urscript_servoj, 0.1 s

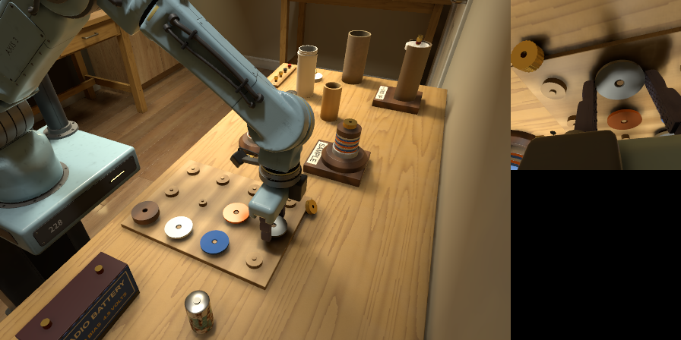R joints -9 46 4 87 -17 55 -1, 631 112 30, 0 1 -100, -1 -100 -1, 49. Torso joints 495. Camera 785 -280 473, -35 69 -63, 90 44 -2
servoj([-0.1517, 0.7953, 0.0621, 1.5195, -0.3040, 0.9590, -0.0163])
rq_move(81)
set_torso([0.495])

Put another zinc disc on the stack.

servoj([-0.1556, 0.7874, 0.0588, 1.5177, -0.3093, 0.9700, -0.0167])
rq_move(100)
